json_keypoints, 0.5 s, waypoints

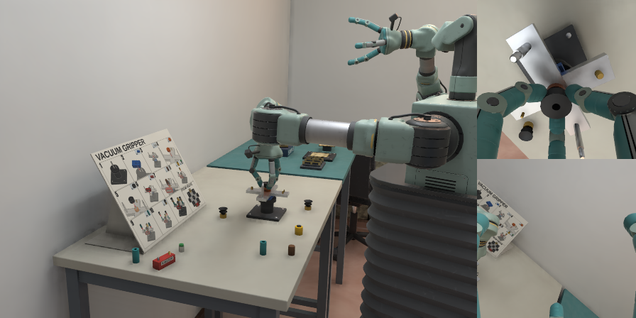R 423 -219 561, 82 57 -7, 58 -81 12, 142, tips 0 -82 147, 71 41 147, -71 41 147. L 565 70 108, 0 0 -100, 93 38 0, 24, tips 0 19 146, 17 -10 146, -19 -10 146. Base. Camera -241 1242 538, 60 -76 -24, -78 -62 1
{"right": {"points": [325.4, -287.4, 569.4, 376.6, -153.1, 551.1, 470.2, -284.0, 570.8], "thumb": [0.0, -81.8, 146.7], "index": [70.7, 40.8, 146.7], "middle": [-70.7, 40.8, 146.7]}, "left": {"points": [564.8, 69.9, 227.8, 585.2, 78.5, 107.8, 544.0, 61.8, 107.8], "thumb": [0.0, 19.1, 146.0], "index": [17.0, -10.3, 145.8], "middle": [-19.1, -10.2, 146.0]}, "base": [0.0, 0.0, 0.000]}

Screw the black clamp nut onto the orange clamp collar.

{"right": {"points": [325.6, -287.5, 569.3, 376.8, -153.3, 550.9, 470.4, -284.1, 570.8]}, "left": {"points": [565.3, 67.4, 225.3, 573.9, 55.6, 105.3, 556.9, 80.0, 105.4], "thumb": [0.0, 7.4, 141.2], "index": [2.1, -2.3, 138.4], "middle": [-2.2, -1.2, 137.7]}, "base": [-0.1, -0.1, 0.000]}
